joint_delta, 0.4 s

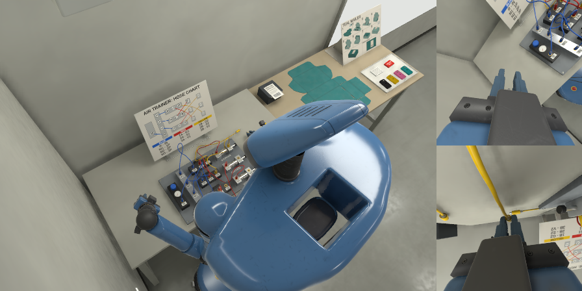R joints 46 -4 88 46 -52 115, 479 -445 44, 79 0 -62, -1 100 0, 11. L joints 32 -3 142 38 -109 -83, 432 283 306, 60 -31 -74, -79 -37 -49, 22. Torso joints 756. Base. Camera -129 447 1586, 37 -38 -85, -68 -74 4

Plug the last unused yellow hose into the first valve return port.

R456470660318421437489 L500500500500499500500 B500500500
